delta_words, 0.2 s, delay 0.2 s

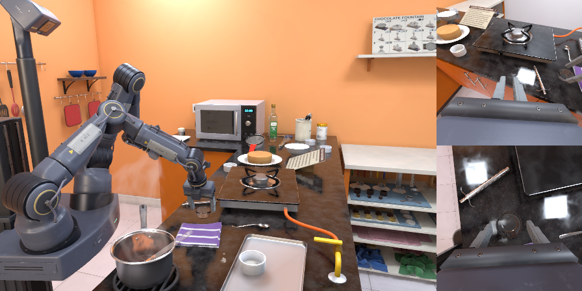R -67 527 1149, 10 94 32, 95 0 -31, 75. L -201 407 1400, 84 54 7, 3 7 -100, 16. Base. Camera 1430, 0 24 97, 100 1 0

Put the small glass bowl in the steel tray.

R down 14 away 1 tipaway 0 L right 0 B500500500
